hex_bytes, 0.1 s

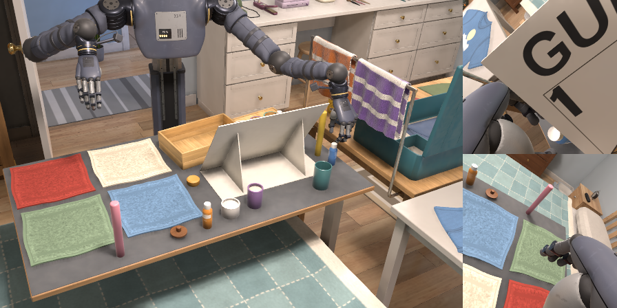R -418 711 1457, 0 100 0, 23 0 -97, 96, tips 15 -12 123, 21 106 124, 4 106 125, -13 107 122, -28 104 102. L 406 877 1545, -8 98 17, -42 -19 89, 38, tips 15 -20 124, 24 -73 125, 7 -73 125, -10 -40 66, -21 -40 59. Base. Camera 1004, 2 53 85, 100 -3 0

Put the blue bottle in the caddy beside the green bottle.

8008008008008008000008008008008008008008008008008008008008008008007FB7EB8568008008009AC800800800800800800800800800800800800800800800800800800
